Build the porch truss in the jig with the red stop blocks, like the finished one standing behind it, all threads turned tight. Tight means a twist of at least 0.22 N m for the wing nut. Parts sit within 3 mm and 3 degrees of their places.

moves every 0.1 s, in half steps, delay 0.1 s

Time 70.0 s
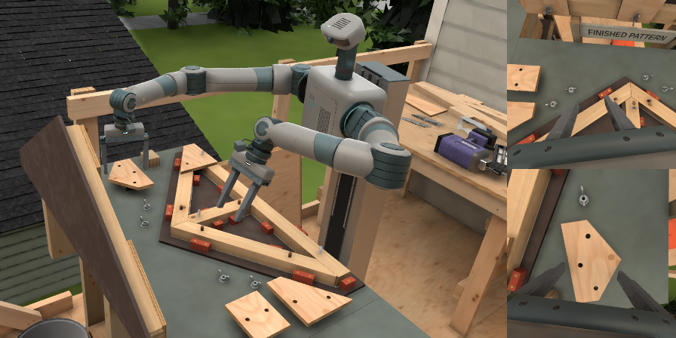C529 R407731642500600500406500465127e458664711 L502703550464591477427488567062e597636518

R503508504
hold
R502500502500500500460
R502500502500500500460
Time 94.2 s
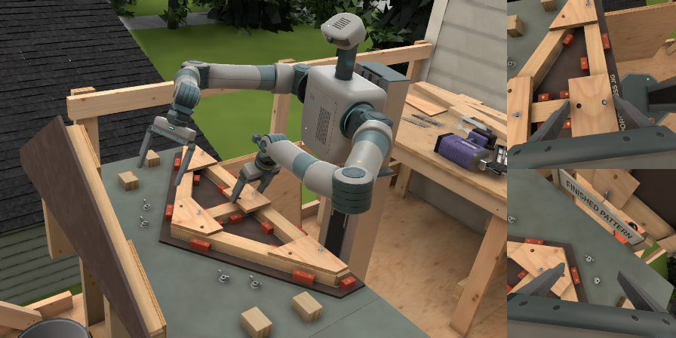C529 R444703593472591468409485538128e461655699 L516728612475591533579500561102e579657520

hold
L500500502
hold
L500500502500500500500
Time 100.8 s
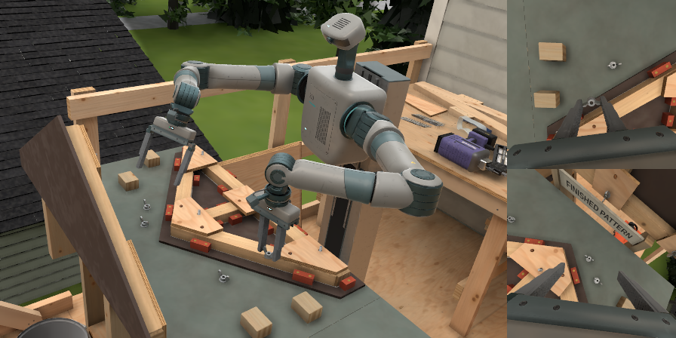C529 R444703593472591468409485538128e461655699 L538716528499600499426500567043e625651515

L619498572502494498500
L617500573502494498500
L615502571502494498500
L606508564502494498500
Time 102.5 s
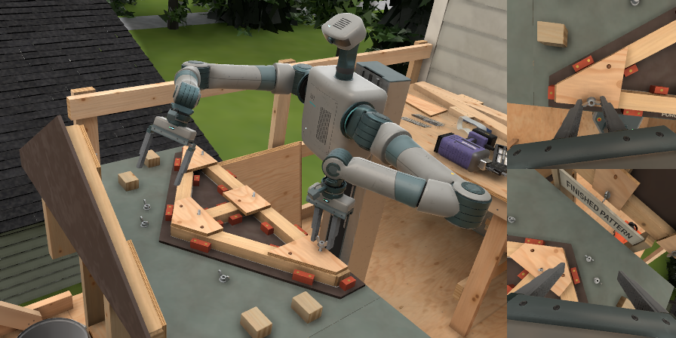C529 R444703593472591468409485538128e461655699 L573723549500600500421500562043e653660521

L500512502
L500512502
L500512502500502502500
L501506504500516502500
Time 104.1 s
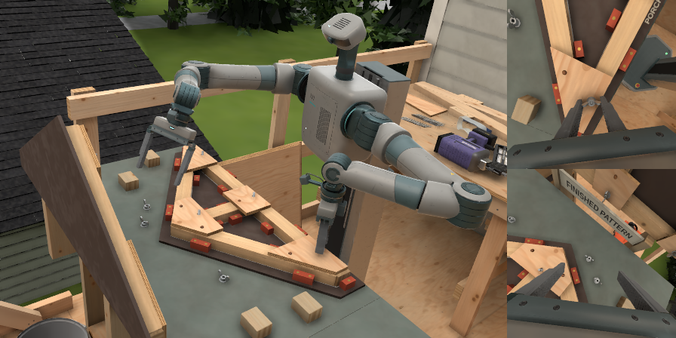C529 R444703593472591468409485538128e461655699 L573726549500600500532500595043e654660522

L503498504500498500511
hold
hold
L500498502
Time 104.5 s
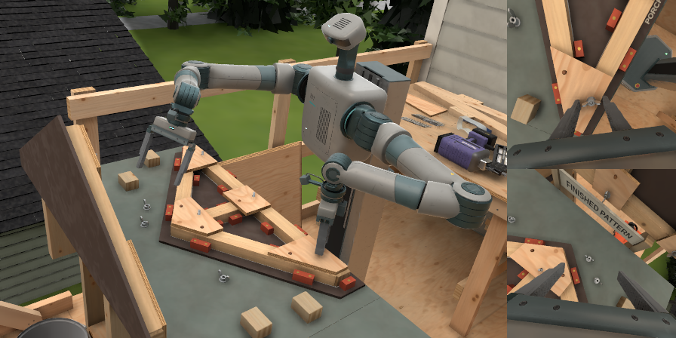C529 R444703593472591468409485538128e461655699 L573726549500600500531500595054e654660522

hold
L500496502
L504494501
L523492491
L541492476
L538494454
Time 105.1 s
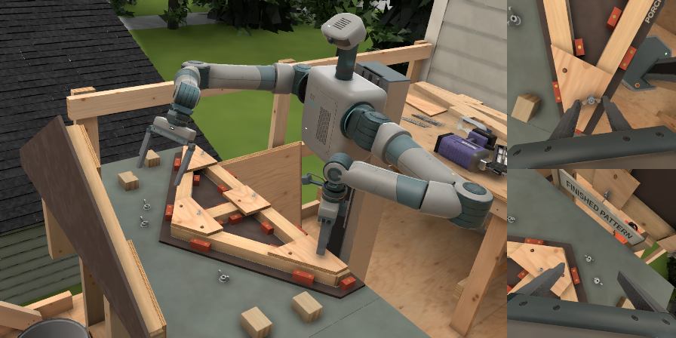C529 R444703593472591468409485538128e461655699 L576725547500600500531500595054e658661523

L518496439
L488498439500496500500
L465498452498492500500
L454498472498488500500
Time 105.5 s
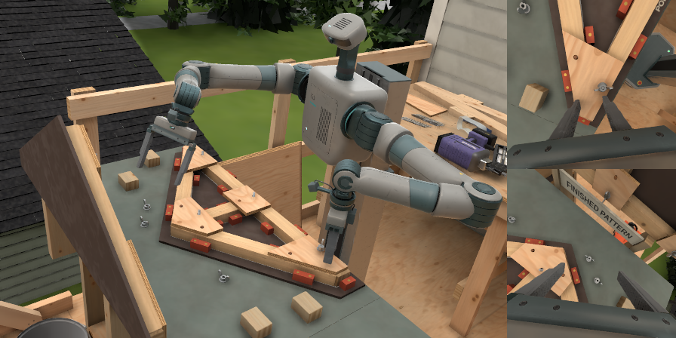C529 R444703593472591468409485538128e461655699 L577725538500600501530499595054e662661525

L450498491498486500500
L454498506500484500500
L456498518498484500500
L462498534498486500500
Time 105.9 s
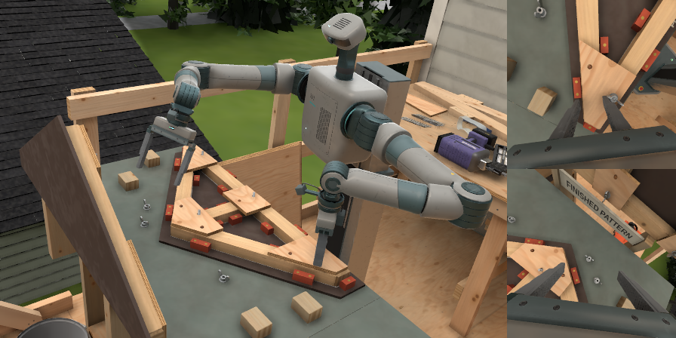C529 R444703593472591468409485538128e461655699 L568725536500600500520500598054e651660521

L472498546500486500500
L499498553500486502500
L525498551500486502500
L546498540500486502500
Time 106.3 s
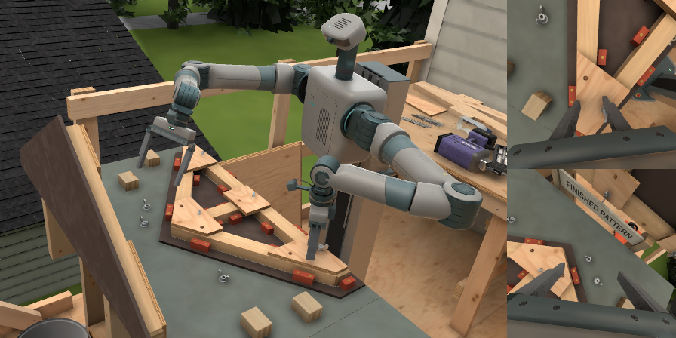C529 R444703593472591468409485538128e461655699 L566725544500600500512500599053e648660520

L554498527500486500500
L558498508500486500500
L558498494502486498500
L553498476502486500500
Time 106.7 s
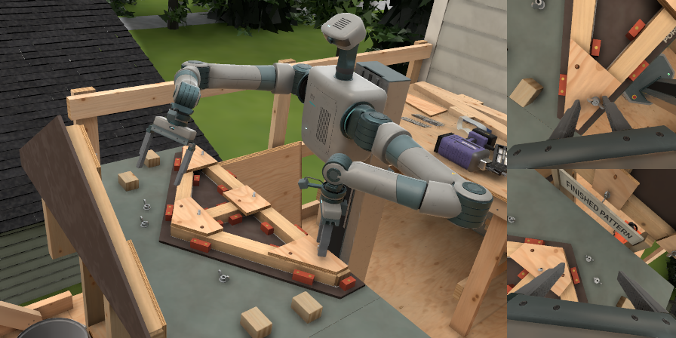C529 R444703593472591468409485538128e461655699 L575725546499600500504500600054e658661523

L543498464500486500500e552510527
L520498453500484500500e526508515
L495498452500486498500e496504501
L472498459500486498500e470498484
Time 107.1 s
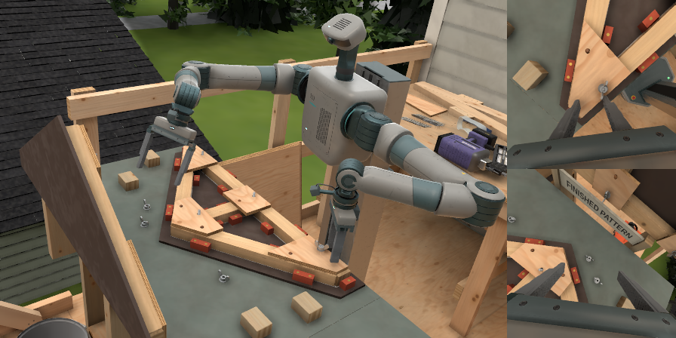C529 R444703593472591468409485538128e461655699 L580725539500600501495499600054e664662527

L460498471498486500500
L454498488498486500500
L452498503498486500500
L452498519498484500500
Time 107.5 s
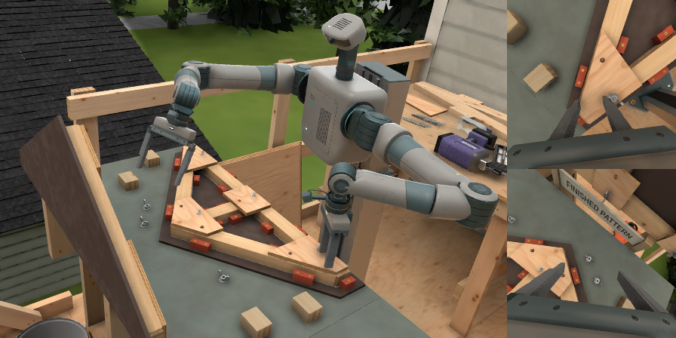C529 R444703593472591468409485538128e461655699 L573725535500600500486500599054e657661523

L461498536498484500500
L483498551500486502500
L506498556500486502500
L529498550500486502500
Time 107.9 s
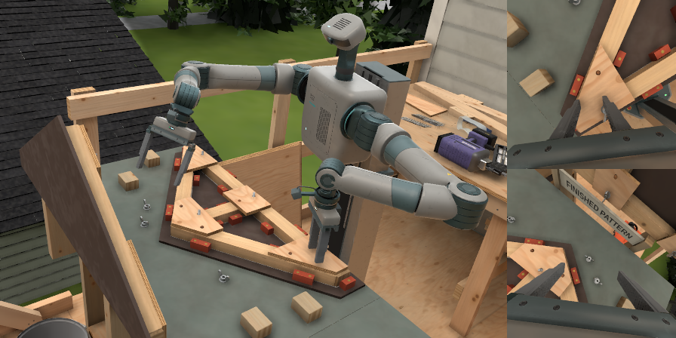C529 R444703593472591468409485538128e461655699 L568725542500600500477500597053e651660521

L544498540500486500500
L552498527500486500500
L557498516502486500500
L558498498502486500500
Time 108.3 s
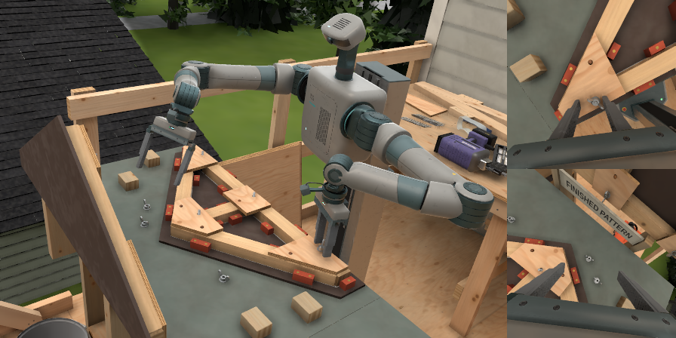C529 R444703593472591468409485538128e461655699 L575725547499600499470500595054e655661522

L554498480500486500500
L535498461
Re499502496 L509498448e513508506
L483498450500498498500
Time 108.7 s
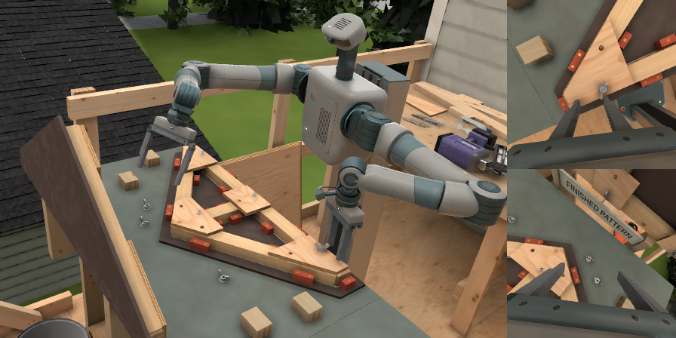C529 R444703593472591468409485538128e461655699 L583725542499600500463500593054e667662528

L464498459
L454498472
L451498485
L463498495
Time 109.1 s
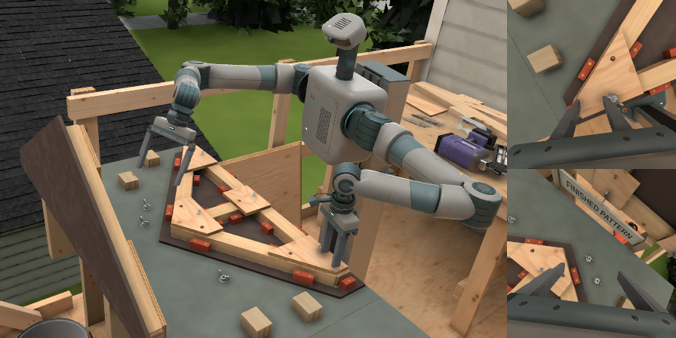C529 R444703593472591468409485538128e461655699 L576725535500600500463500593054e660661524

hold
hold
hold
hold
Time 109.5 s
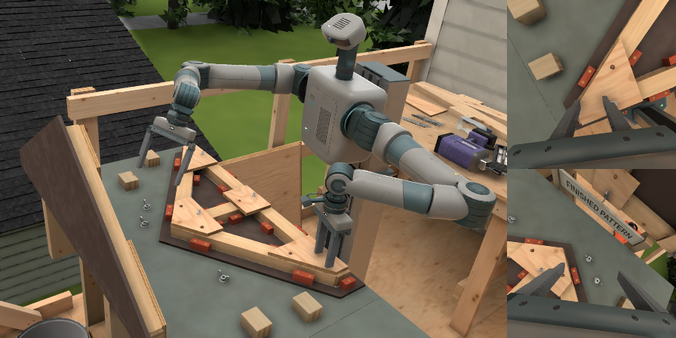C529 R444703593472591468409485538128e461655699 L573725535500600500463500593054e657661523

L482498515
L468498529
L472498546
L492498556
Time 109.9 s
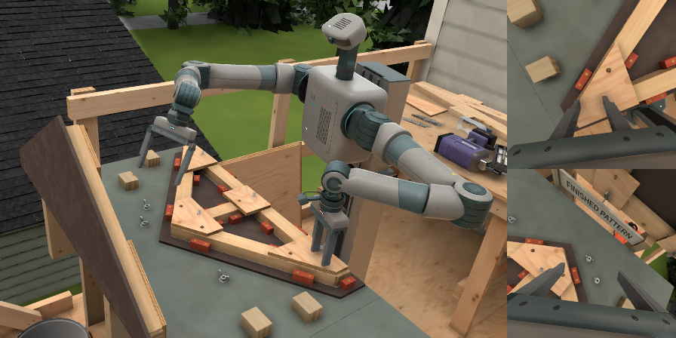C529 R444703593472591468409485538128e461655699 L570725539500600500463500593053e652660521

L518498556
L537498547
L551498531
L555498517
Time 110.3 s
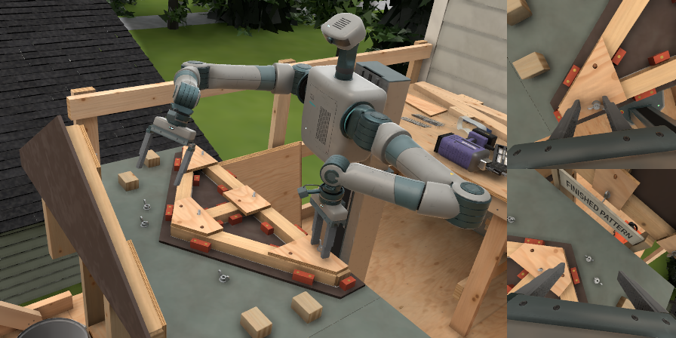C529 R444703593472591468409485538128e461655699 L574726547500600499463500593054e655660522

L556498498
L552498479
L533498459
L509498448e518512512
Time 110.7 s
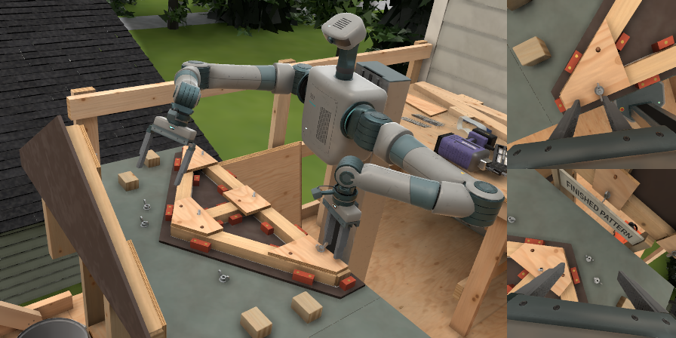C529 R444703593472591468409485538128e461655699 L582726544500600500463500593054e666662528

L485498450e485506492
L466498458
L454498472
L448498487
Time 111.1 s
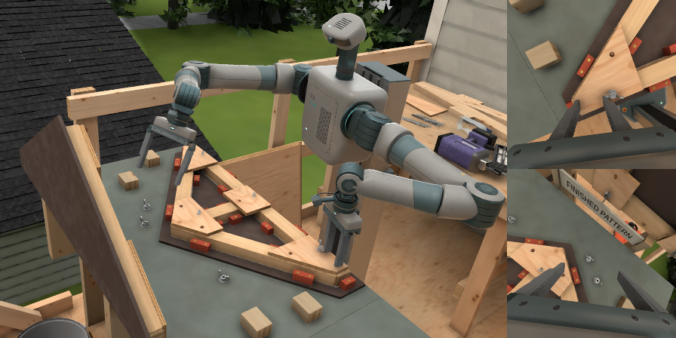C529 R444703593472591468409485538128e461655699 L578726536500600501463500593054e662662526

L445498508
L449498527
L468498545
L492498556
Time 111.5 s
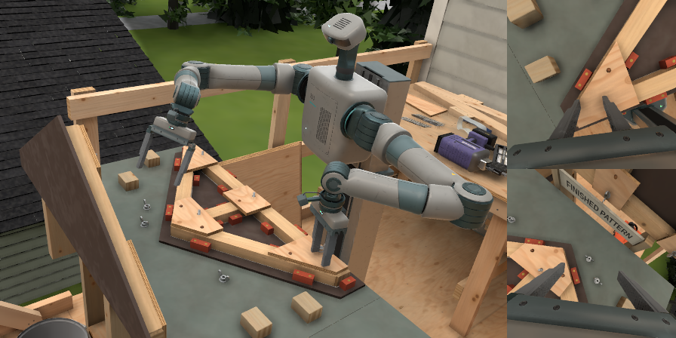C529 R444703593472591468409485538128e461655699 L570726539500600500463500593053e653660521

L518498556
L537498547
L549498532
L551498521
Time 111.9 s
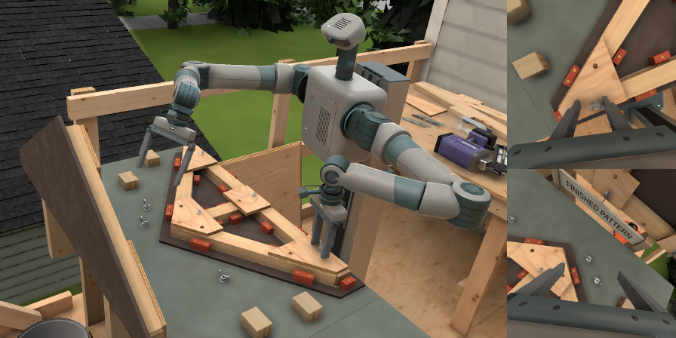C529 R444703593472591468409485538128e461655699 L574726546500600499463500593054e655661522

L527498517
L496498517500500500472
L473498512
L470498504500506500500
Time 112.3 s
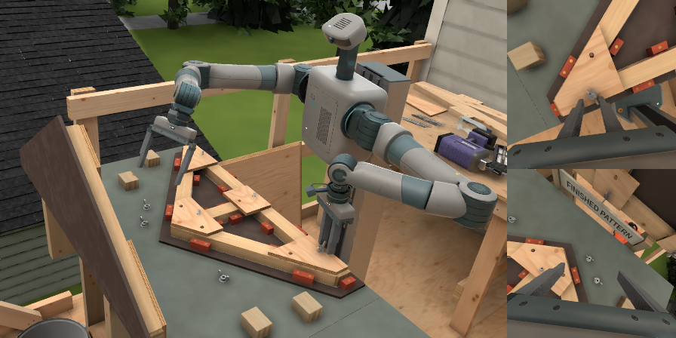C529 R444703593472591468409485538128e461655699 L576726549500600499463500593026e656661523

L480498501500528500500
L492498501500554500500
L500496502500582500500
L501496504500600500500
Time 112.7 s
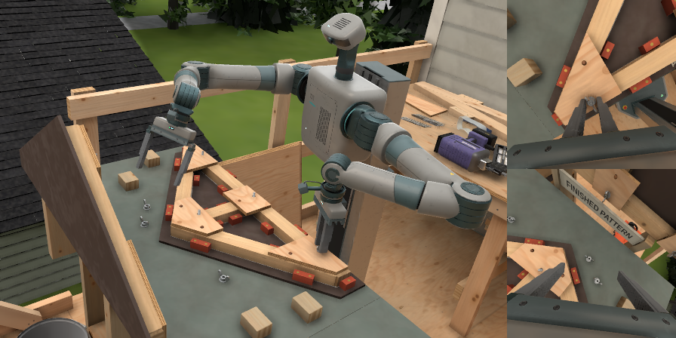C529 R444703593472591468409485538128e461655699 L573726549500600500489500599026e653660522

L501498504500610500500
L501498504500614500500
L501498504500616500500
L501498504500614500500
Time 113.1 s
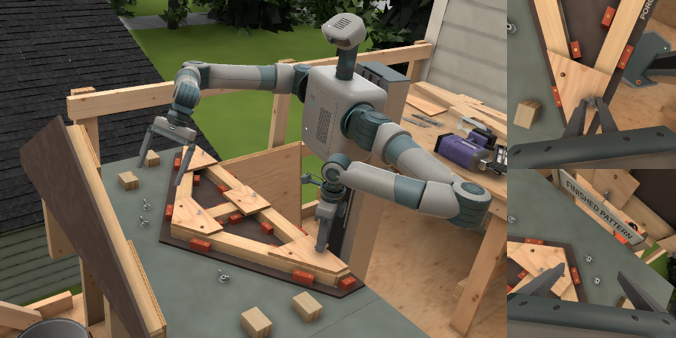C529 R444703593472591468409485538128e461655699 L573726549500600500554500584026e654660522

L501498504500614500500
L501498504500614500500
L501498504500616500500
L501498504500610500500
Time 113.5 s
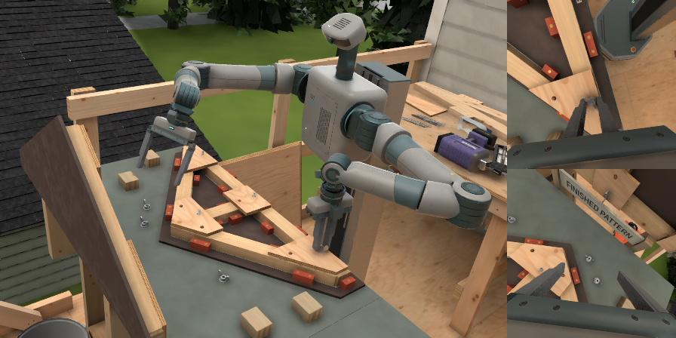C529 R444703593472591468409485538128e461655699 L573726549500600500592500539026e653660522

L501498504500586500500
L503498504500556500500
L502498502500530500500
hold
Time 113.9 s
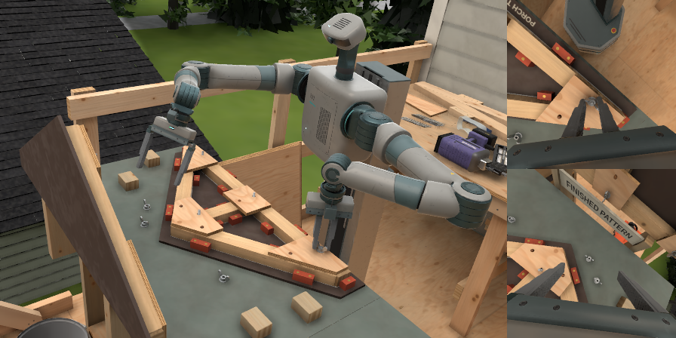C529 R444703593472591468409485538128e461655699 L573726549500600500600500491027e654660522

hold
hold
hold
L500498502500502500520
hold
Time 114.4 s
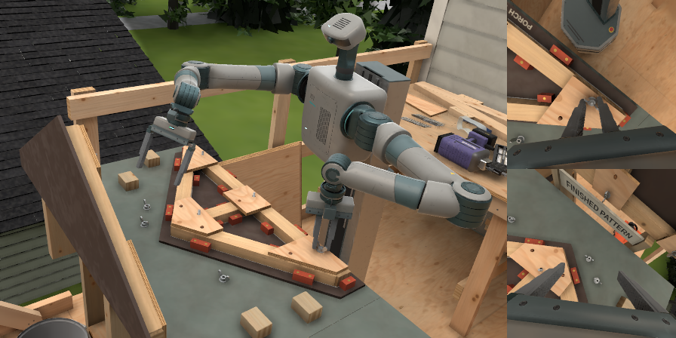C529 R444703593472591468409485538128e461655699 L573726549500600500599500490033e654660522

hold
hold
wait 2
L500464502
L492434499496502503500
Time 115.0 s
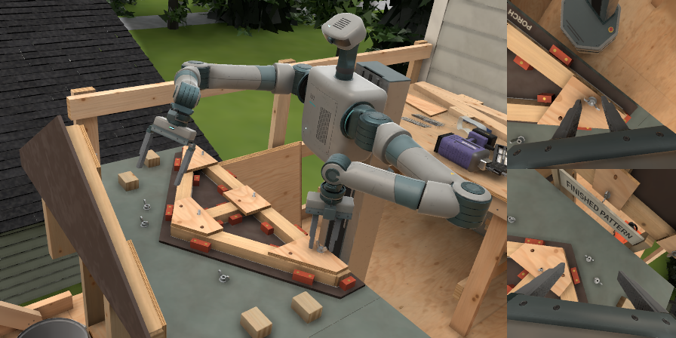C529 R444703593472591468409485538128e461655699 L573726549500600500599500489048e653660522

L460416485485510506500
L423424470475520512510
L389448459468528517500
L370472451467532521500
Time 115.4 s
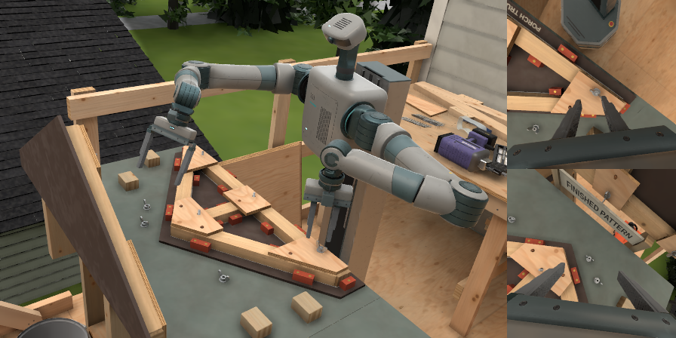C529 R444703593472591468409485538128e461655699 L565713545495599491598503481058e643658518

L364492452470532518500
L362500453480534515500e409498484
L365506456489534508500e407496487
L365512458498534502500
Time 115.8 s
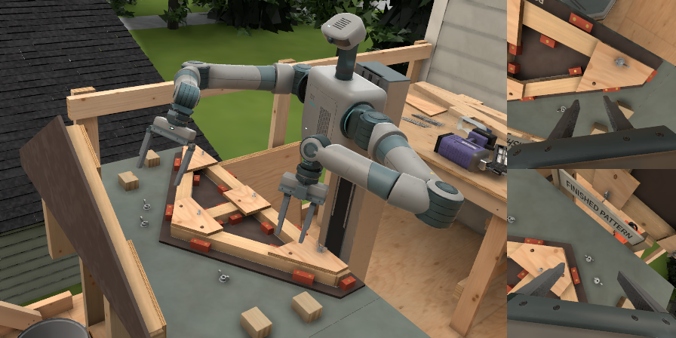C529 R444703593472591468409485538128e461655699 L544711538484596479593508464058e631658515

L369518462509534493500
L372524463516534484500
L378534466521534475500
L389544469522532471500
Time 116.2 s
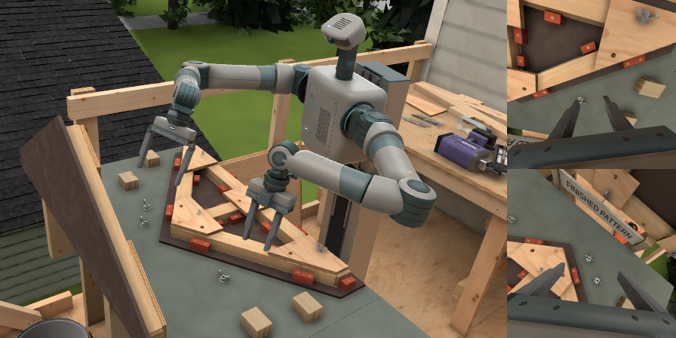C529 R444703593472591468409485538128e461655699 L518715529485598488583506444058e606658514

L416562477518524473500
L445574485511516480500
L475572493
L492556497
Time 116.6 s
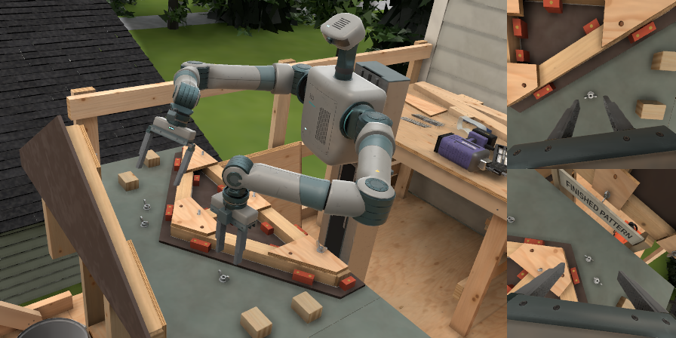C529 R444703593472591468409485538128e461655699 L504724526499600500575501434058e590661517

L500534500e492508501
Le494502503
hold
hold
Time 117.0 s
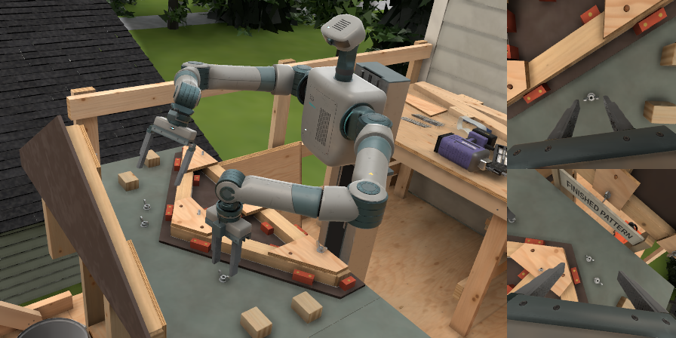C529 R444703593472591468409485538128e461655699 L503732525500600500574500433058e588663517

hold
L501520504
L501540504
L501552504
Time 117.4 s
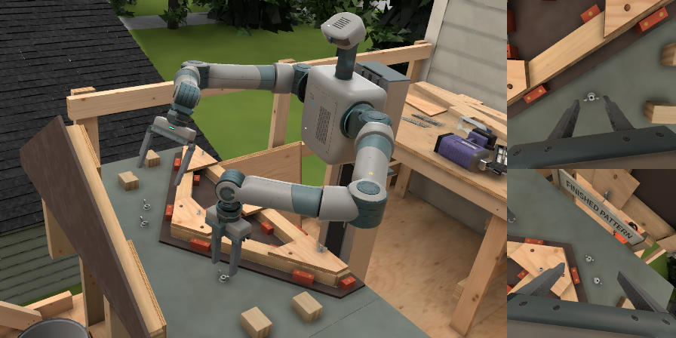C529 R444703593472591468409485538128e461655699 L503734525500600500574500433058e588665517

L500546502
L502528502
hold
hold
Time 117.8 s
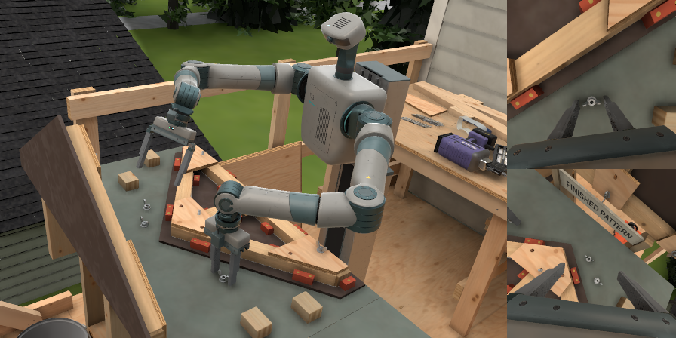C529 R444703593472591468409485538128e461655699 L503741525500600500574500433058e588667518

L500498502500502500460
L500498502500502500460
L500498502500500500460
L501498504500500500490
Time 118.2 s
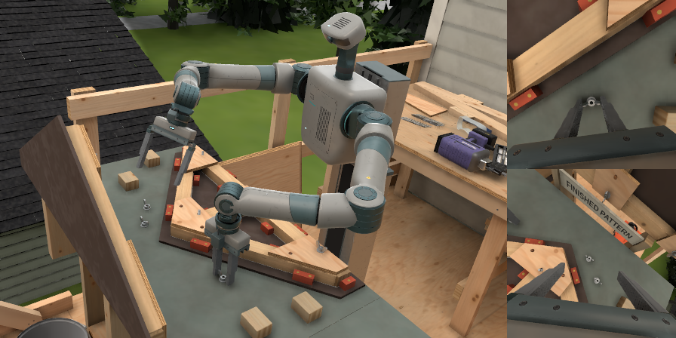C529 R444703593472591468409485538128e461655699 L503741525500600500574500433043e588667518

L503498504500500500490
L503498504500500500490
hold
L500498502
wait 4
L502464502
L502430502
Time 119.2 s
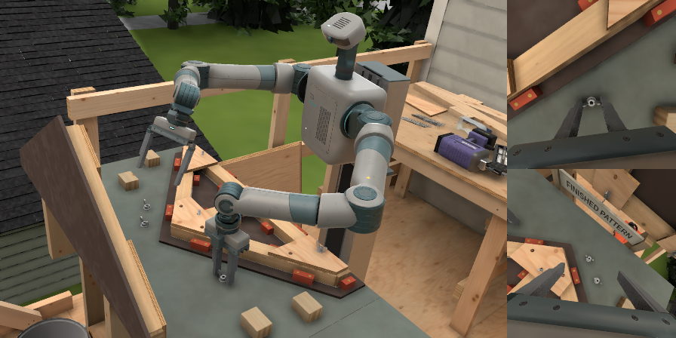C529 R444703593472591468409485538128e461655699 L503741525500600500574500433043e588667518

L501390506500498500500
L504376518500490500500
L511388549500466500500
Re502502498 L520418584500442500500e494464501
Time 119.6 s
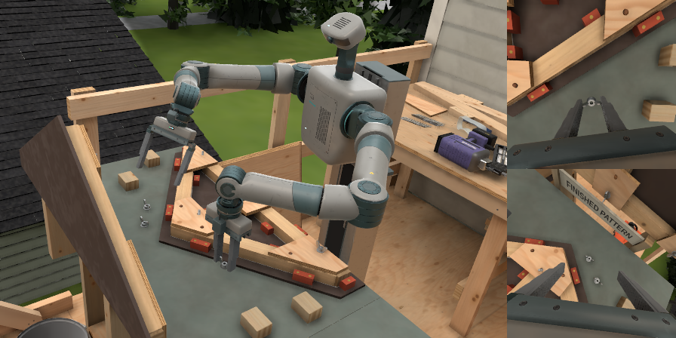C529 R444703593472591468409485538128e461655699 L503724526500600500576500435043e588660517

L524454612500422500500e488474504
L528478625502412498500
L528492631502408500500
L530498631502406500500
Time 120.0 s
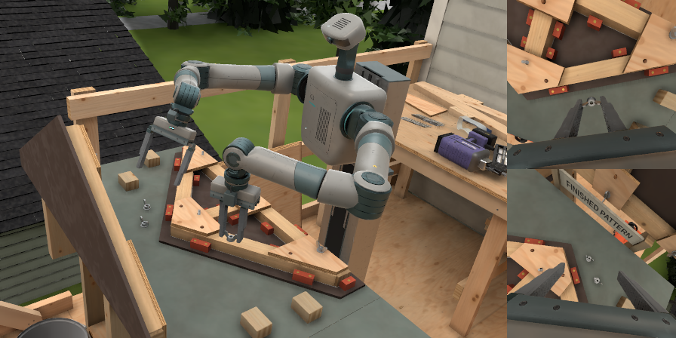C529 R444703593472591468409485538128e461655699 L506716542499600499595500469043e588656517

L530500631502406500500
L528500631502406500500
L529500633502406500500e446494518
L528498631502406500500e439488523
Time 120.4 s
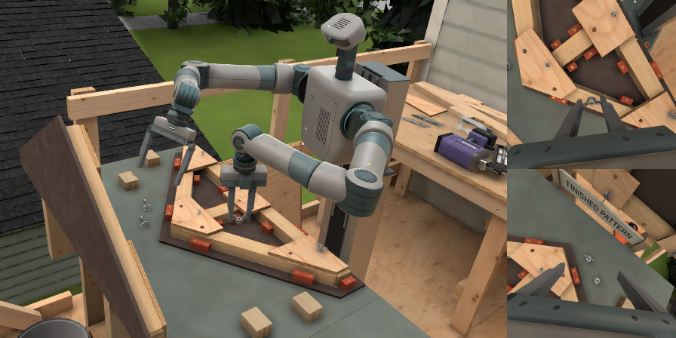C529 R444703593472591468409485538128e461654699 L512716567499600499595501532043e580655520

L528498631502406500500e433486525
L528498629502408500500e425490531
L528498627502408500500e420484537
L530500627502408500500
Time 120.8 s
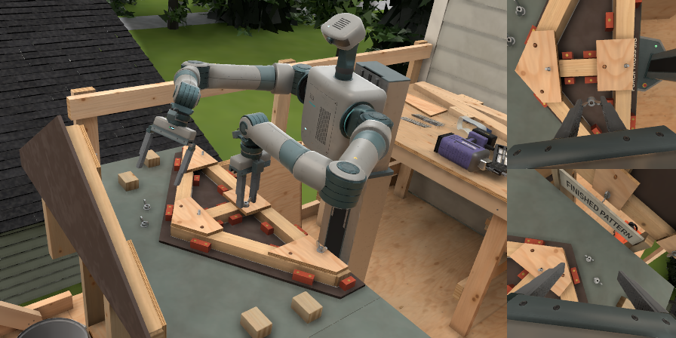C529 R444703593472591468409485538128e461654699 L517716589500600499563501578043e568652525

L529502623502410500500
L526508614502418500500
L521518594502432500500
L515528563502454500500
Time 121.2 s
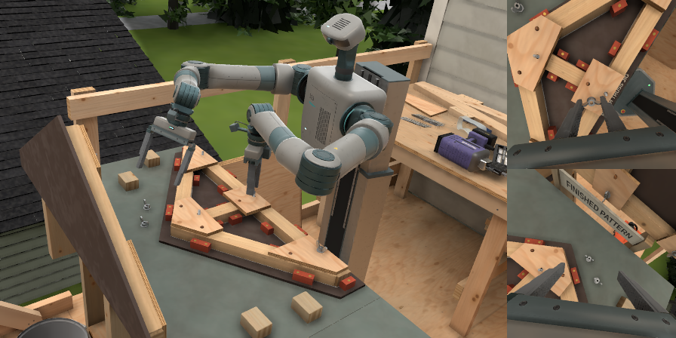C529 R444703593472591468409485538128e461655699 L521717610500600499516501599043e553650534

L509528535500476500500
L504518514500490500500
L503508506
hold
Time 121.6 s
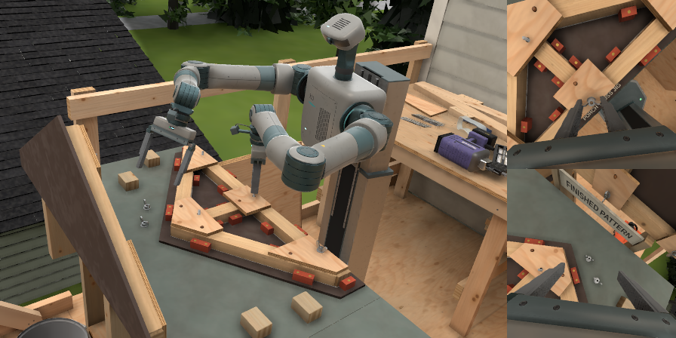C529 R444703593472591468409485538128e461655699 L522721616500600500501500600043e549653536

hold
hold
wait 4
L502502500
L504504499
